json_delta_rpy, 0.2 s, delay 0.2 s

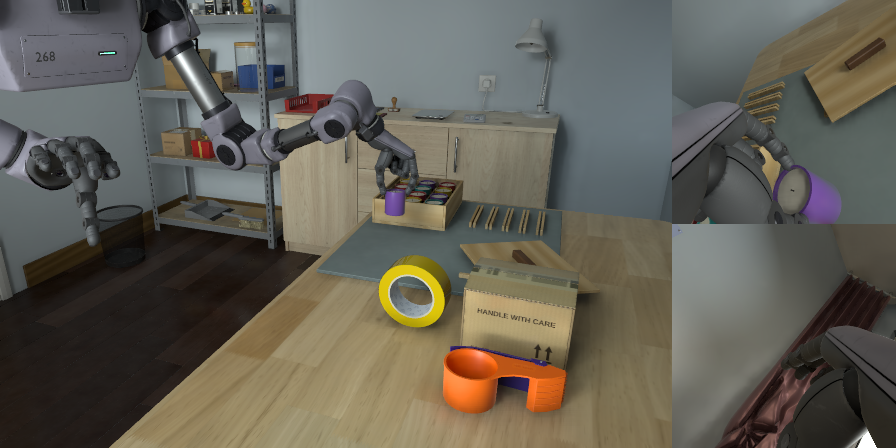R 475 -245 295, 80 -29 -53, 53 -7 84, 96, tips 15 -12 123, 26 105 124, 5 106 125, -16 106 122, -40 102 103. L 512 445 148, -5 3 -100, -67 -74 1, 25, tips 14 -18 124, 23 -72 126, 5 -45 63, -12 -43 56, -28 -40 51. Base. Camera 1071 -591 496, -54 77 -35, 82 57 -2

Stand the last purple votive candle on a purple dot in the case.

{"left": {"position": {"x": -23.9, "y": 37.6, "z": 0.0}, "rotation": {"roll": 1.3, "pitch": 0.9, "yaw": 4.9}, "grip": 0.11}}
